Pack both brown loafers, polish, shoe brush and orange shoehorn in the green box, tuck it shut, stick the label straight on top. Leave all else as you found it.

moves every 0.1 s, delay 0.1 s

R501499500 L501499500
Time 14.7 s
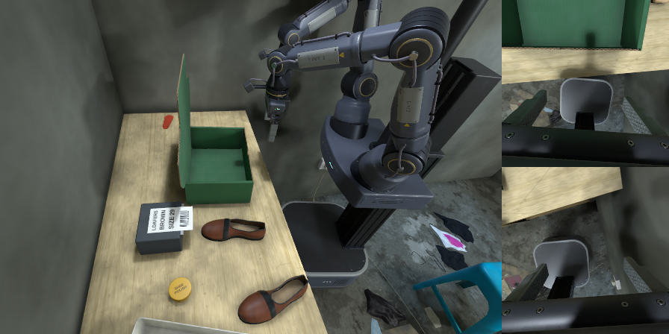C545 R542632495500600500494500600110e605530516 L530627424500600500494500600110e589534384

R501496500 L501496500
R501489500e500491500 L501490499e500491500
R501482499e499482500 L501482499e500482500
R501477499e499478500 L501477500e499478500
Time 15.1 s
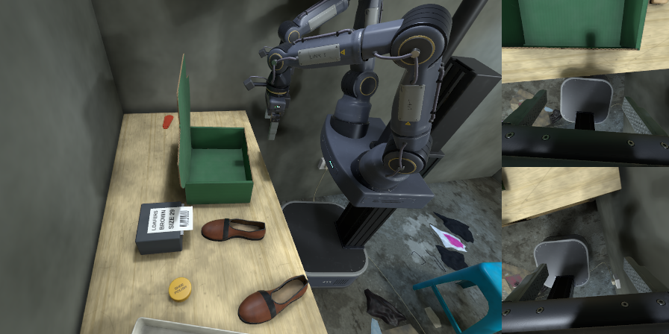C545 R542628495500600500494500600110e605527516 L530623424500600500494500600110e589531384

R501479500e499479500 L501479500e499479500
R501485500e497482499 L501485499e498483501
R501493499 L501493499
hold
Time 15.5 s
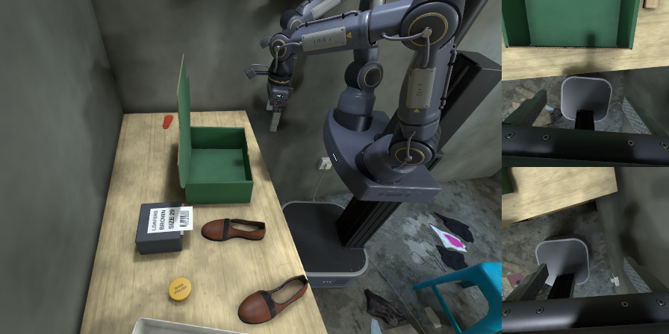C545 R542621495500600500494500600110e604519516 L530616424500600500494500600110e588523385

hold
hold
hold
B501500501
B508503505
